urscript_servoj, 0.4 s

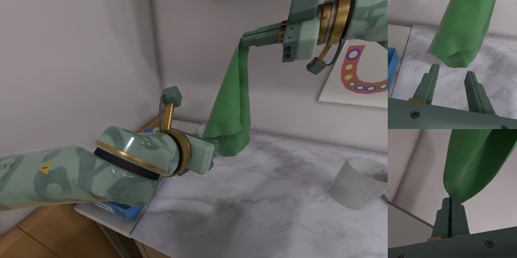R joints 153 86 -91 120 -91 55 -43, 518 -308 425, 84 52 -18, -49 58 -65, 2. L joints 109 7 -79 119 63 -77 88, 464 -175 219, 52 -74 -44, -82 -57 0, 39. Torso joints 171. Base. Head -25 32. Camera 228 -38 423, 77 -36 -53, -42 -91 0
servoj([2.6631, 1.5021, -1.5881, 2.0906, -1.5966, 0.9582, -0.7462]) # right
rq_move(251) # right
servoj([1.9086, 0.1257, -1.3867, 2.0730, 1.0923, -1.3478, 1.5359]) # left
rq_move(165) # left
set_torso([0.171])
set_base([0.000, 0.000, 0.0000])
set_head([-0.4368, 0.5584])

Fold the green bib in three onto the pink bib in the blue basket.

servoj([2.6718, 1.4881, -1.5740, 2.1246, -1.7421, 1.0210, -0.4523]) # right
rq_move(248) # right
set_base([0.000, 0.000, 0.0001])
